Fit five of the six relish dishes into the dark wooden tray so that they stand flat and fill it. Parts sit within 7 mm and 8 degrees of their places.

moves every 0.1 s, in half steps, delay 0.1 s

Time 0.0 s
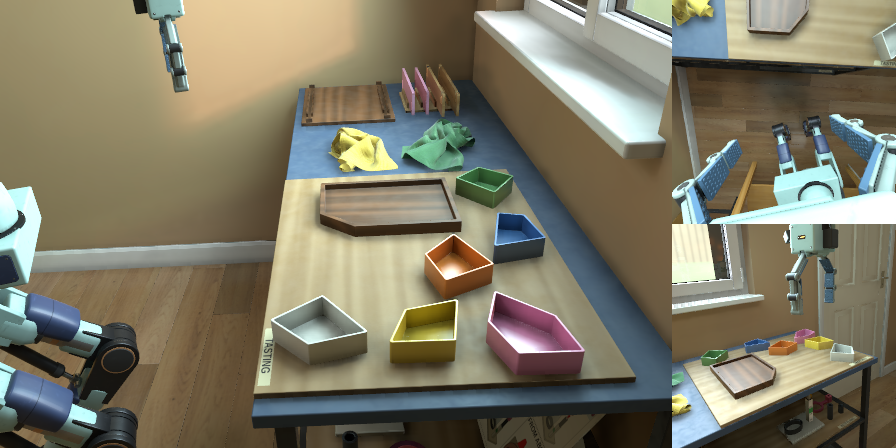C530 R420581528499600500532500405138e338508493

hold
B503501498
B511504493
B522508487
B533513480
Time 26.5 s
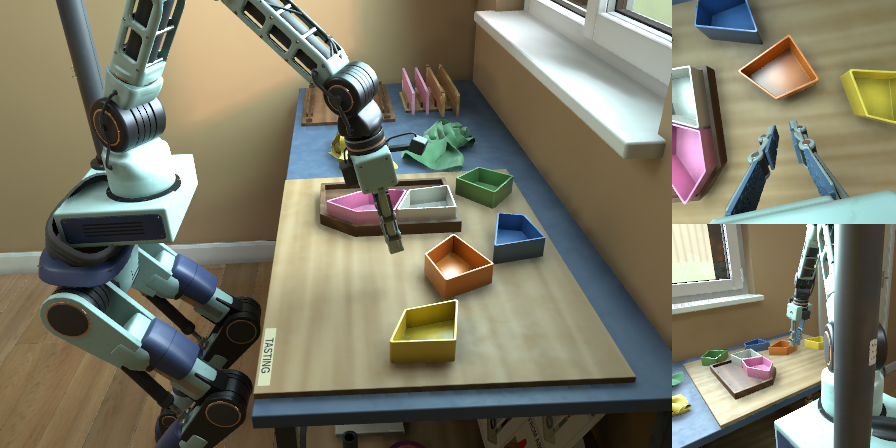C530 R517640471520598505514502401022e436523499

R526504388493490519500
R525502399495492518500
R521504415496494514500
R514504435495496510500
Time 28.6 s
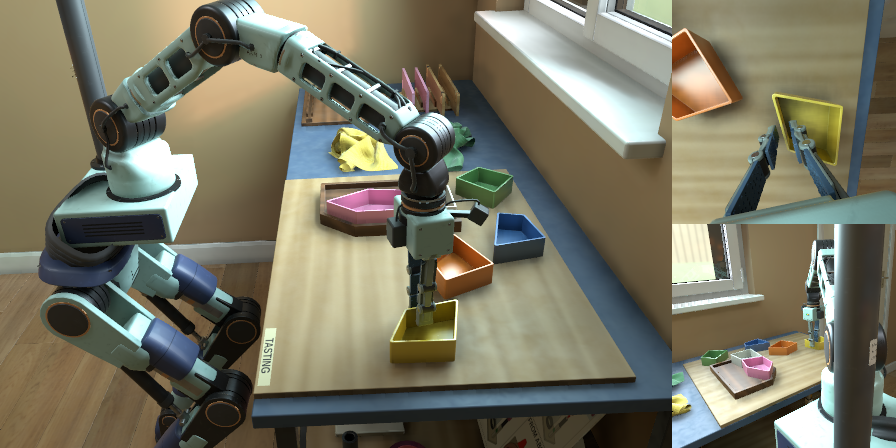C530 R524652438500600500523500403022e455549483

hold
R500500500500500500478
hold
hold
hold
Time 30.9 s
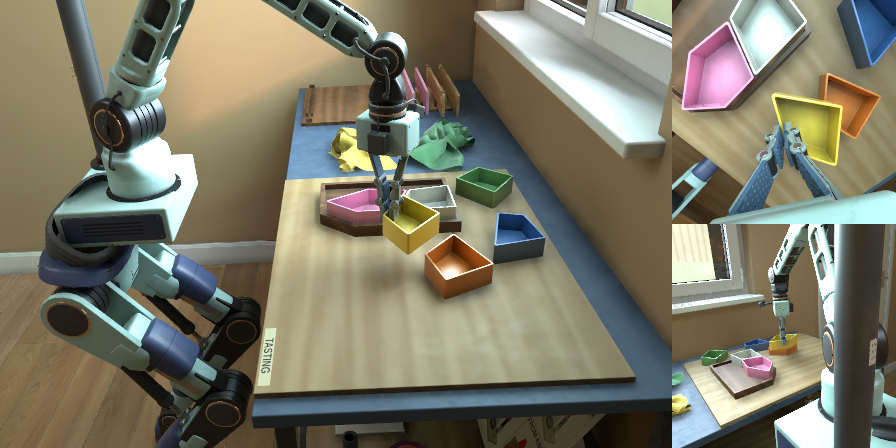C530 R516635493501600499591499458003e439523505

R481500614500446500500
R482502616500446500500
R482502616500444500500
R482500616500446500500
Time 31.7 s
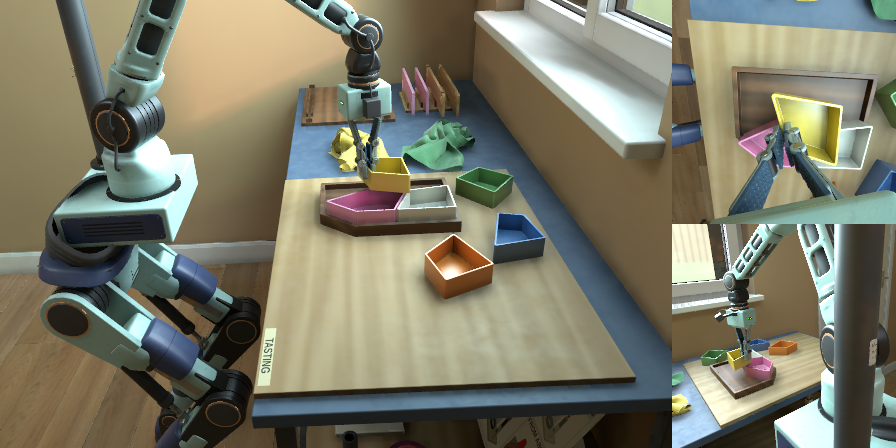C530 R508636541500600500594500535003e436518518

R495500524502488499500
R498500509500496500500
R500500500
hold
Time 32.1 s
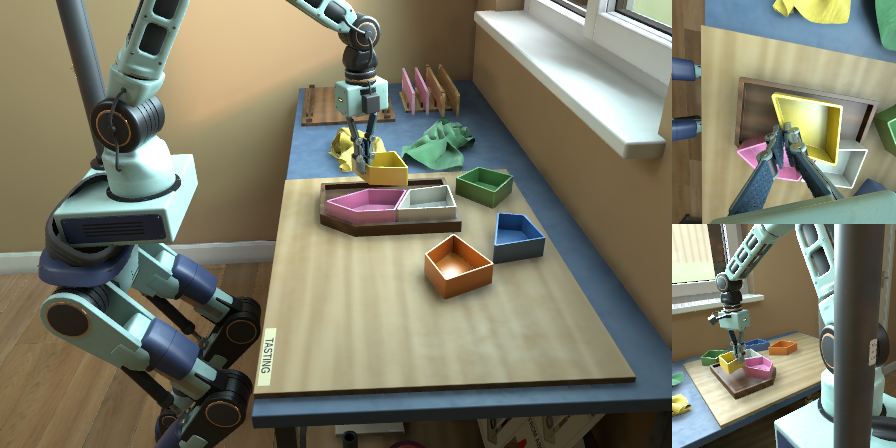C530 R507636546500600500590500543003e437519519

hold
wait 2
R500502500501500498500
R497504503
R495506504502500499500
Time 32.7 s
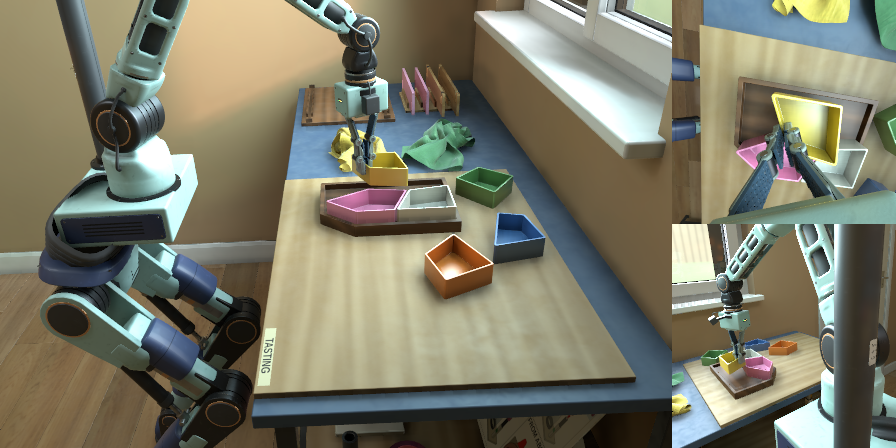C530 R507637546501600501590499543003e437519519

R497508503
R498510501502500499500
R500510500
R500510500
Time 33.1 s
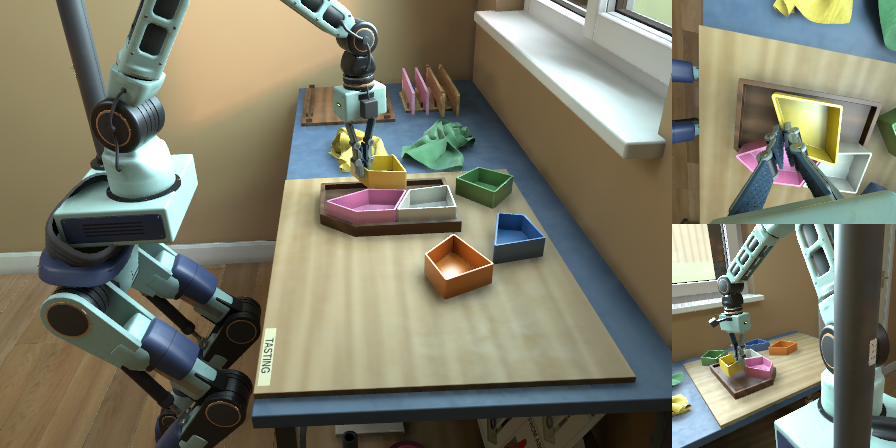C530 R506639546501600502590498543003e437519519

R500512500
R500510500
R500510500
R500510500
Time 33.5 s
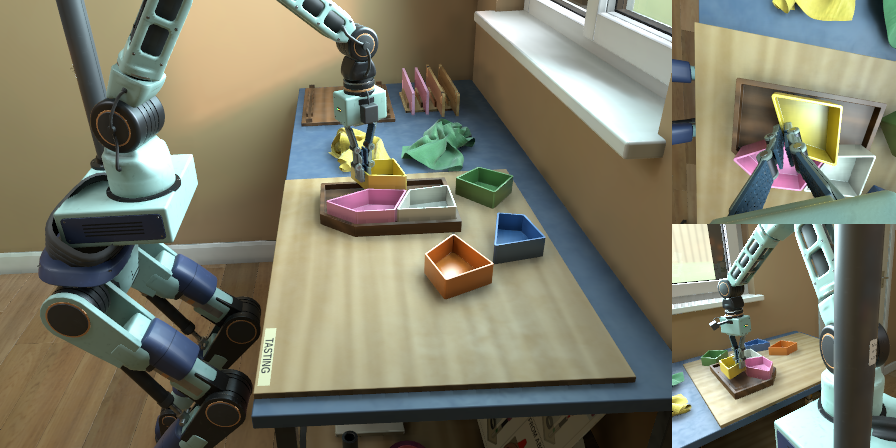C530 R506642546501600502591498542003e438520519

R500510500
R500510500
R500510500
R501510502
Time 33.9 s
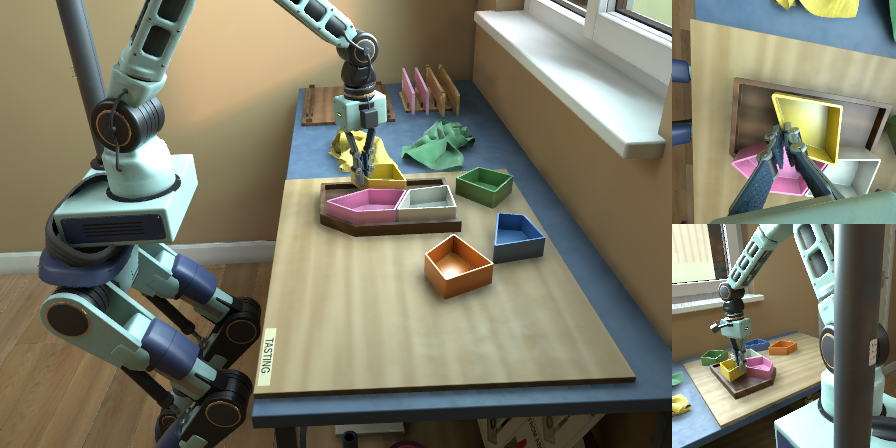C530 R506644546501600502591498542003e440520519

R501510502
R500510500
R500510500
R500508500
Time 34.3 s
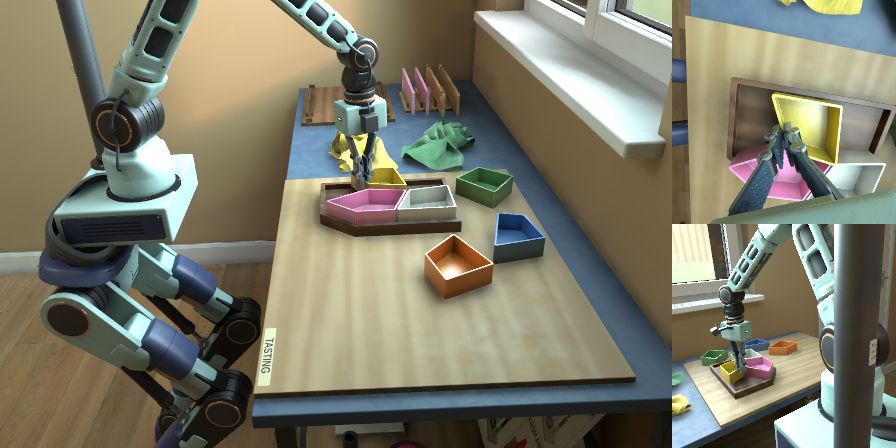C530 R506647546501600502590499543003e441521519

R499508502
R498510501
R500510500
R500510500
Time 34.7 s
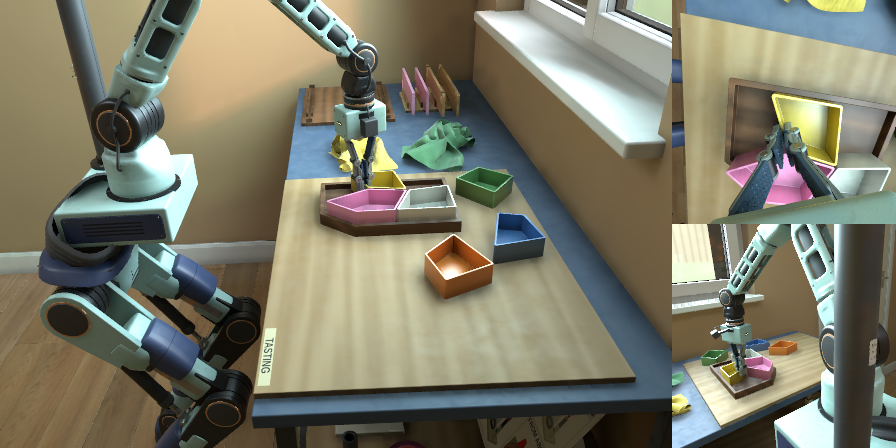C530 R506649547501600502591498542003e442522519

R500498500
hold
hold
hold
hold
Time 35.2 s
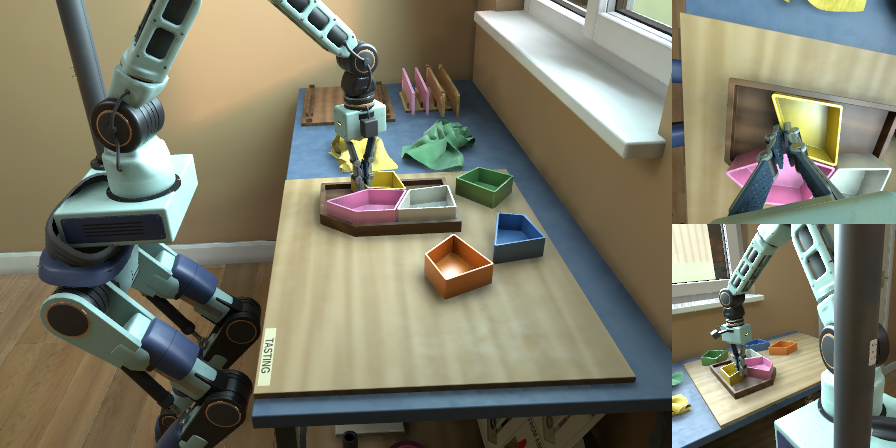C530 R506649547501600502590499543003e443522519

hold
R500500500500500500516
hold
hold
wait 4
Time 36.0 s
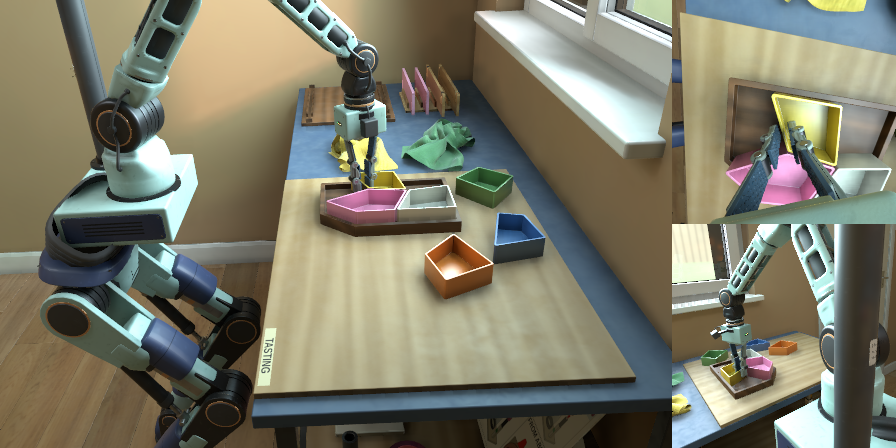C530 R506649547501600502590499543021e443522519

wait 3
R500490500
R500478500
R504462501500502500500
R511452503502506501500
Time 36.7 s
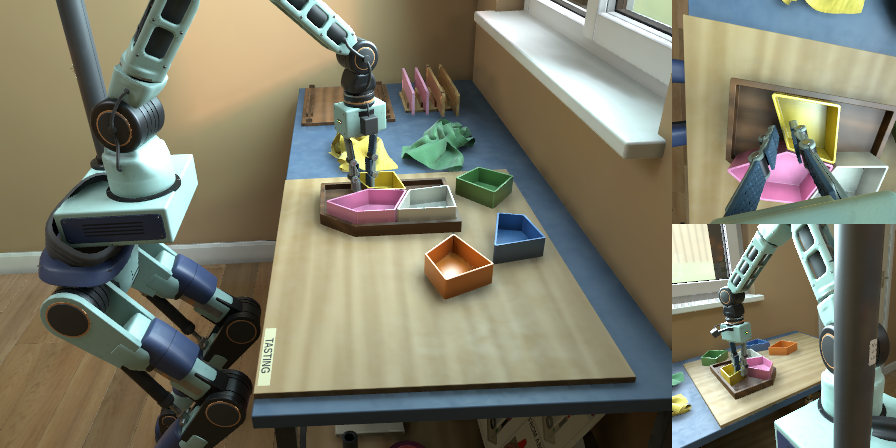C530 R506647547501600502590498543022e441521519

R529464508505518503500
R549480511507530502500
R567496516509540504500
R578500519511550503500
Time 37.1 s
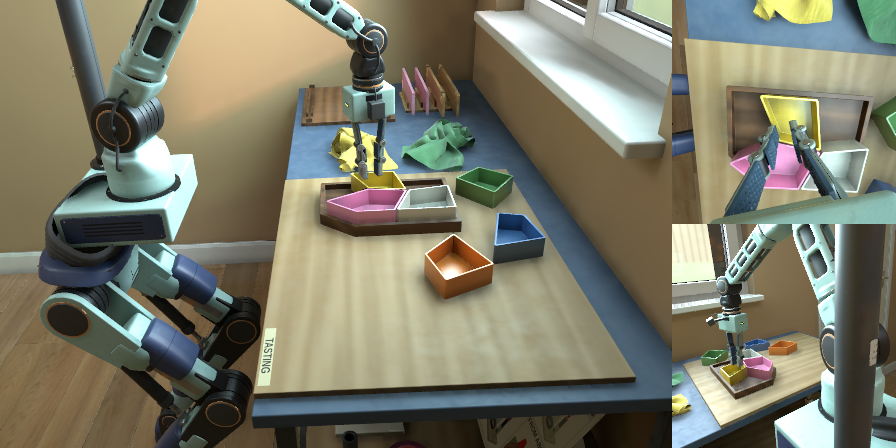C530 R512639548500600504595498531022e442522519

R585504519513552502500
R585502521515552500500
R587502518514554498500
R585502519513554496500
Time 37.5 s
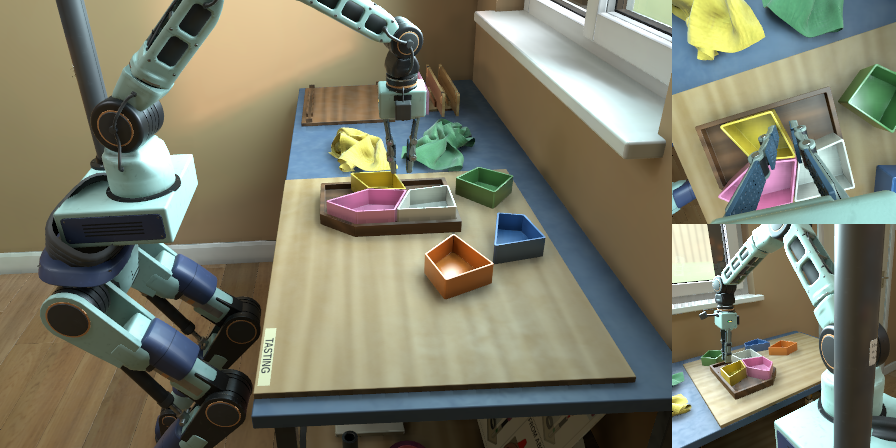C530 R530640552501599513600500493022e453531519

R585502519513552494500
R587502520513552494500
R587502518512552492500
R582502518510550493500
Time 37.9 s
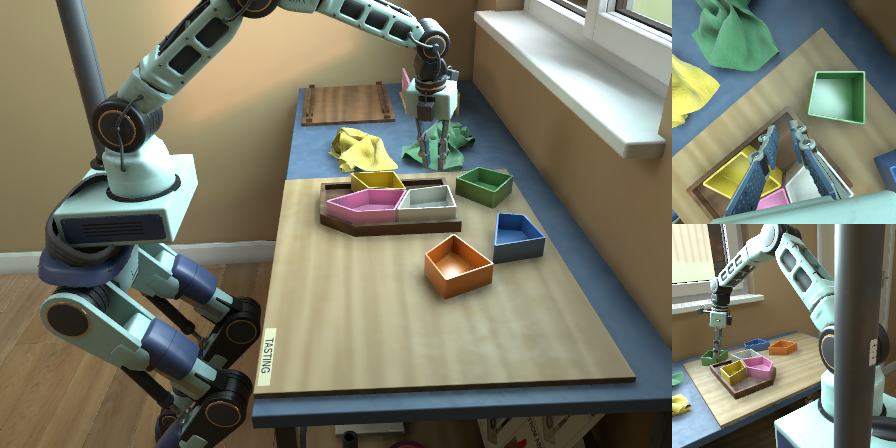C530 R549640556510597520589500454022e462539522

R573502516510546491500
R558504514508538491500
R536500508505524494500
R518500503501510498500
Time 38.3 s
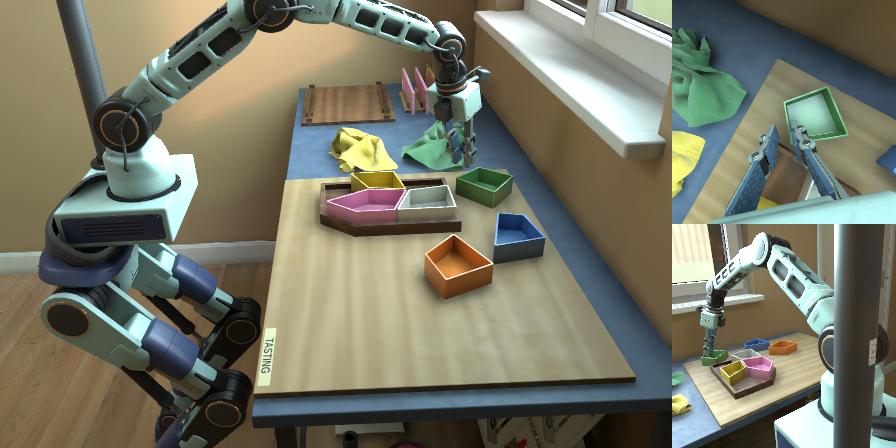C530 R564641560522595522569501427022e467546527

R506500500
hold
hold
hold
R502504499500502500500
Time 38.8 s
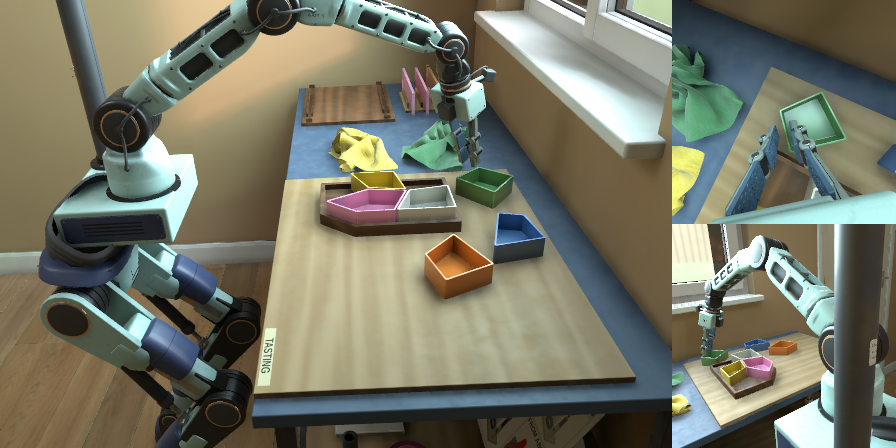C530 R567641561524595521565501424022e468547528

R502512501
R501524502
R500536500499500498500
R500542500
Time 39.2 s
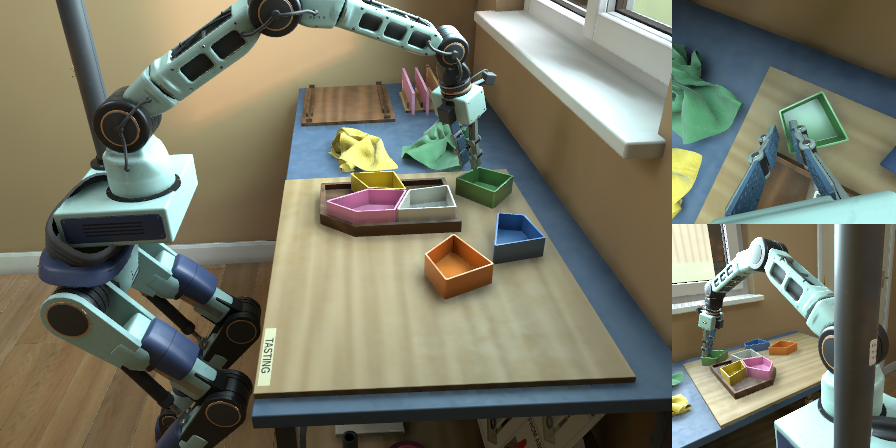C530 R567644561524595521564501424022e468548528

R500540500
R500528500
R500514500
R500504500
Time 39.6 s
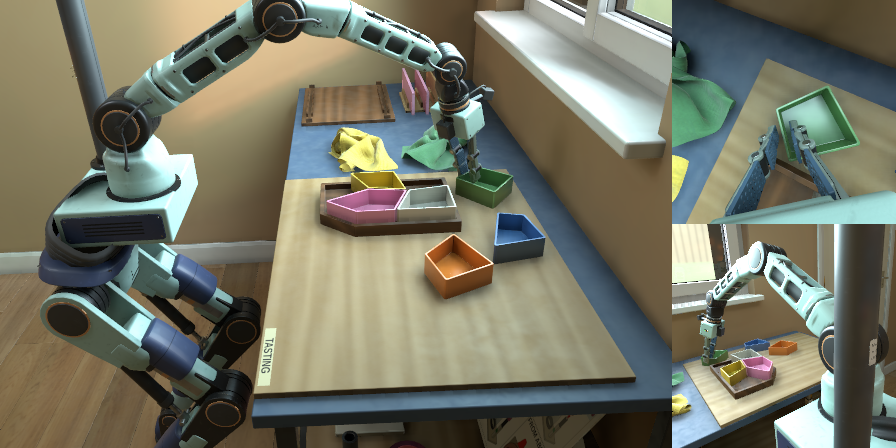C530 R567652561525595521565500424022e470551528

hold
hold
hold
R500500500500500500478
hold
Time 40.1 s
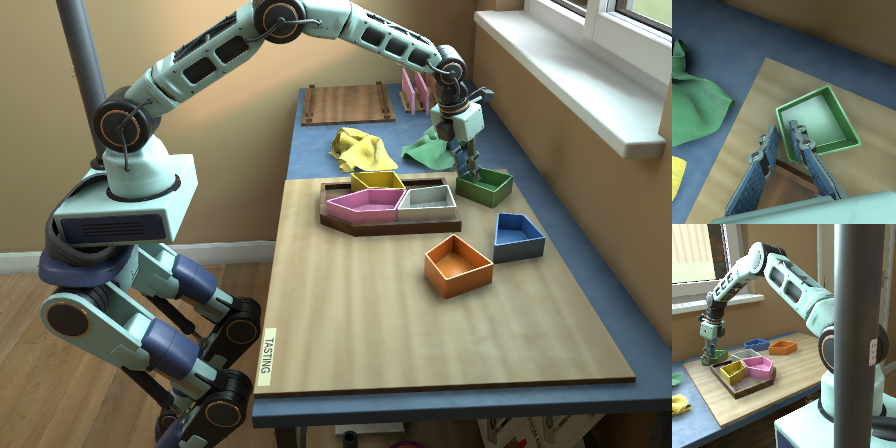C530 R567652561525595521564500424022e470551528

hold
hold
hold
hold
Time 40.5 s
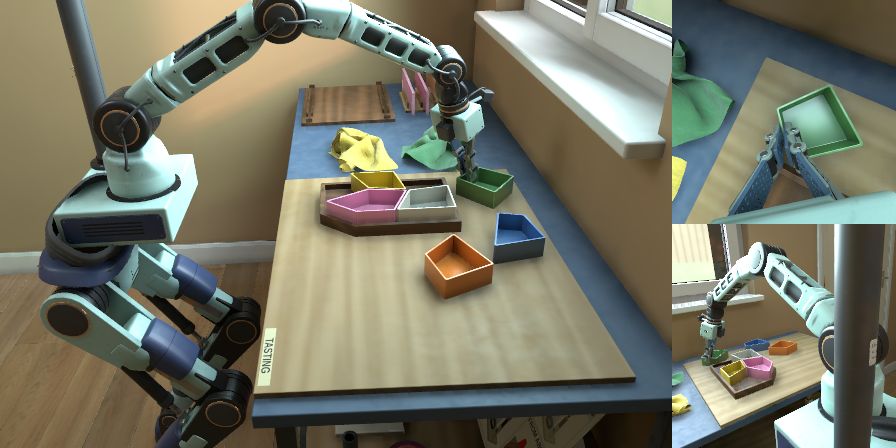C530 R567652561525595521565500424003e470551528

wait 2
R500490500
R500478500500504500500
R498450499500516500500
R493428496500528500500
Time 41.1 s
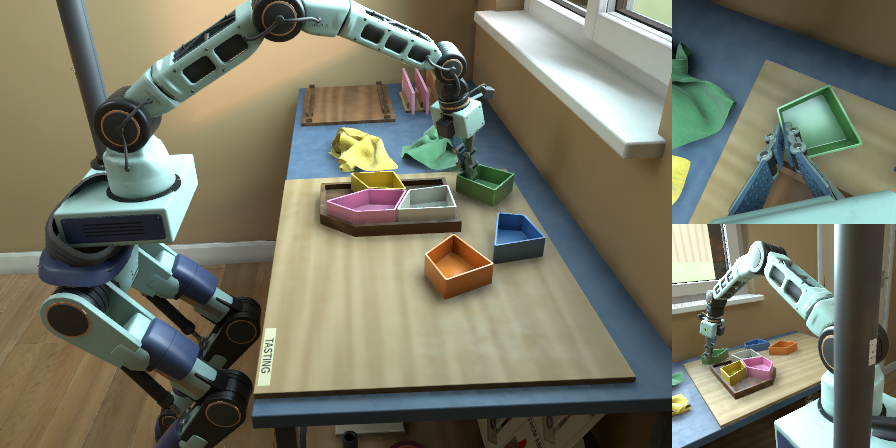C530 R567649560525595520562500422003e470550528

R488426495500540500500
R488442493499552498500
R488468493498558499500
R488486493498560501500
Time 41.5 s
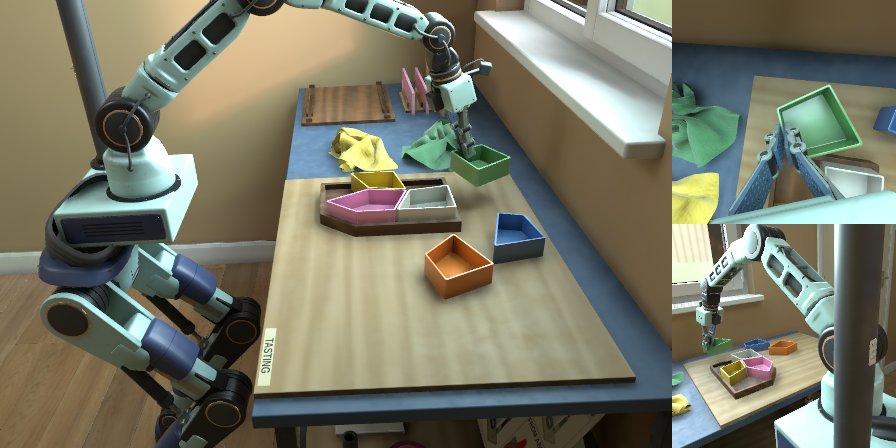C530 R565636559531595511533500405003e462540534

R487498491500560500500
R485500492500560500500
R485500492498562501500
R485502492498562501500
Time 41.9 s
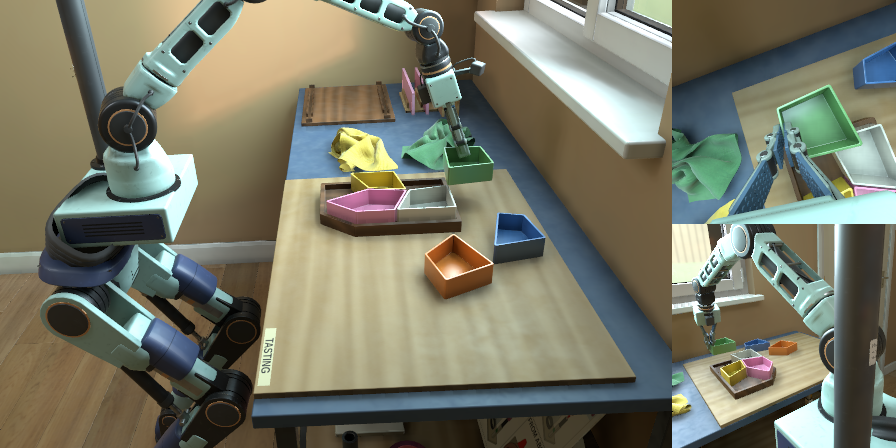C530 R562635557532595496488500401003e458537544

R485502492498562501500
R485500492500562500500
R485502492500562500500
R485502492498562501500
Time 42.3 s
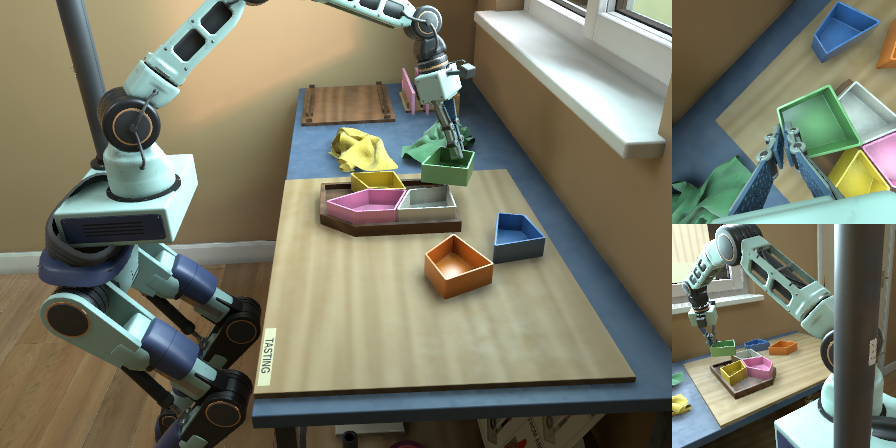C530 R558635555526595482444499417003e457540554

R485502492498560501500
R485500492498560501500
R485500492498562501500
R485500492498560501500
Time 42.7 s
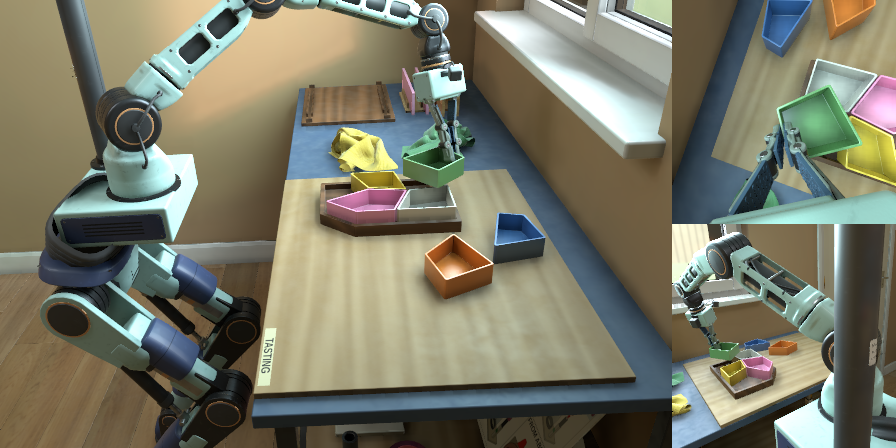C530 R555635553515595471413498451003e460547560

R485502492500558500500
R488500493500552500500
R490500495501540502500
R493502496501526502500
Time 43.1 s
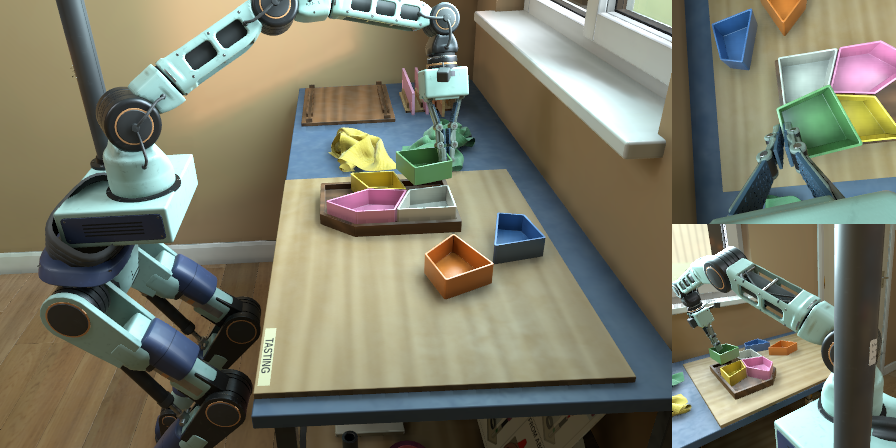C530 R552636552502595468400498490003e464555561

R494500495498514501500
hold
hold
R500500500501500502500
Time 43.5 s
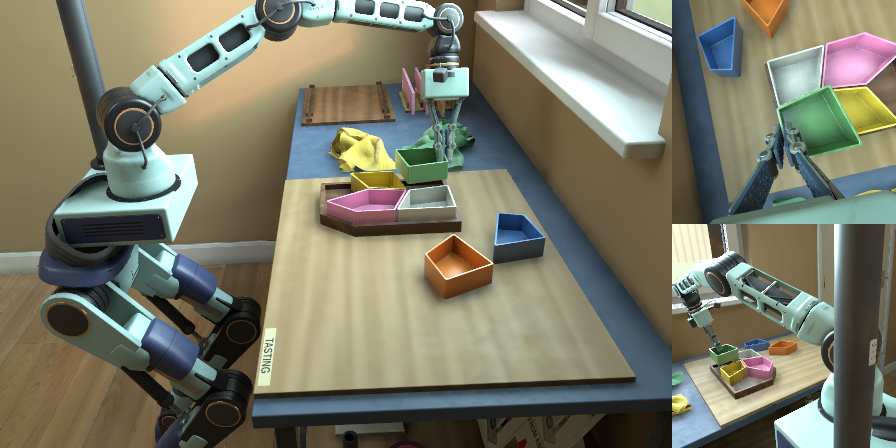C530 R552636552499594467400498499003e466558561

hold
hold
hold
R500500500
R499504498
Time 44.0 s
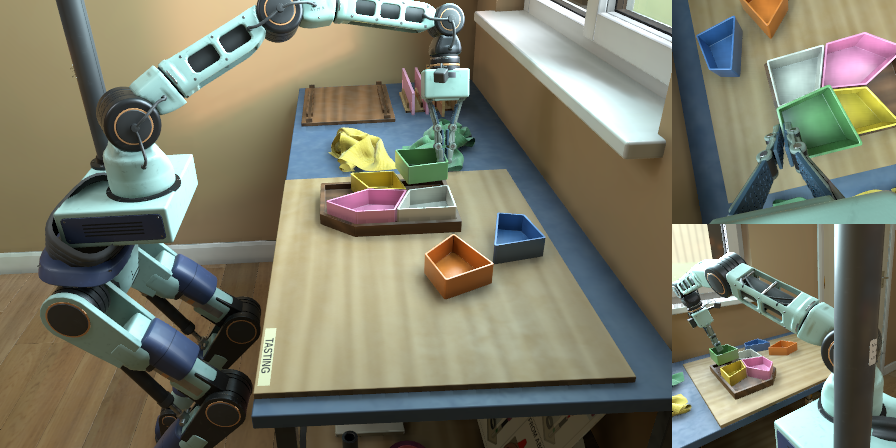C530 R552636552498594467400498500003e467558561

R499508496
R499508496
R499508498
R498510501
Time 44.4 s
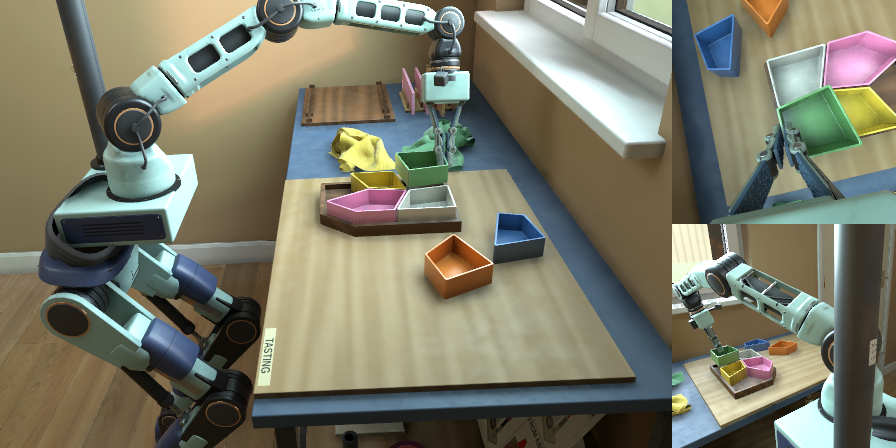C530 R552638551498594467400498500003e467559561

R498512501
R498510501
R500510500
R500510500
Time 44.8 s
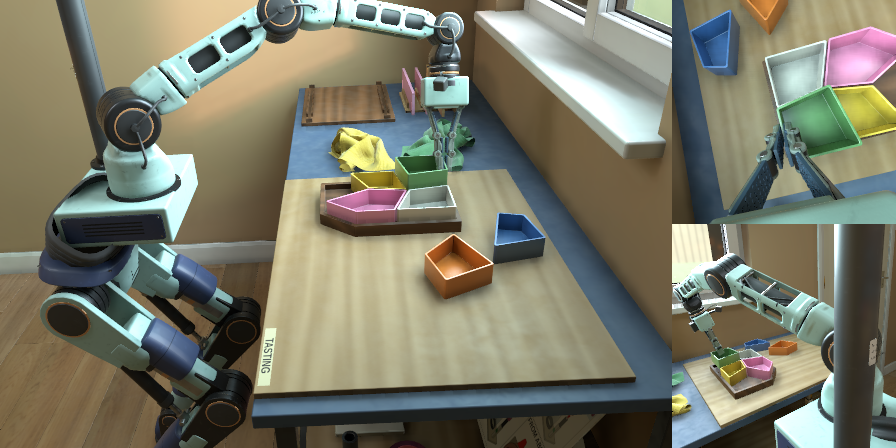C530 R551641551498594467400498499003e467559561

R500510500
R500510500
R500510500
R500510500
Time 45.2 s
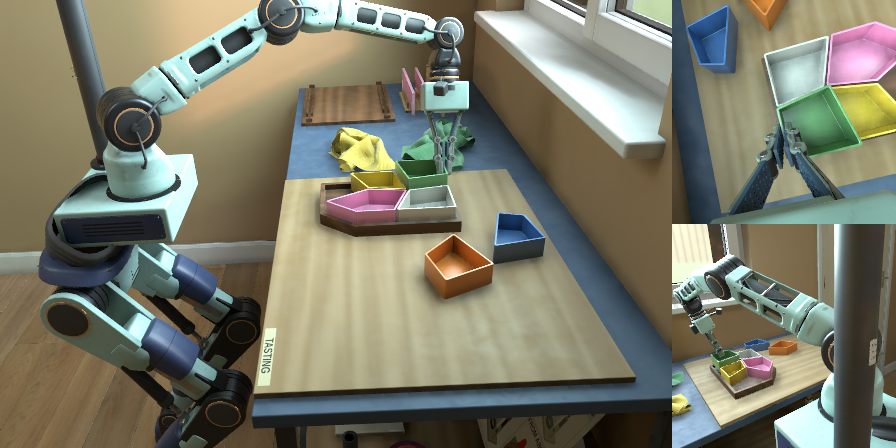C530 R552643551498594467400498499003e467560561

R498508501
R498510501
R500510500
R500510500
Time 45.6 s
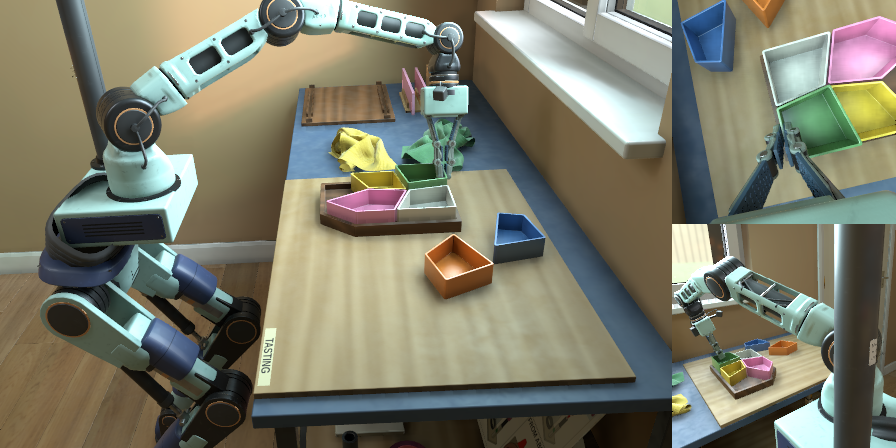C530 R551646551498594467400498499003e467561562

R500510500
R500510500
R501510502
R501510502
